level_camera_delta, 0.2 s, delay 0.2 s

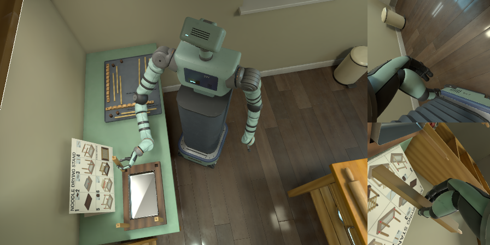R -465 1323 344, -99 3 -14, 13 -17 -98, 17, tips 12 25 106, 18 53 104, 3 56 106. L 365 1745 622, -39 91 11, -80 -28 -53, 30, tips 13 -18 104, 17 -61 105, 3 -60 105. Base. Camera 2300, -6 91 41, 100 6 0

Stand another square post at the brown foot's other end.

R502519496498499498485t501508498i500494499m500500500 L500500500500500500499t500500500 B500500500
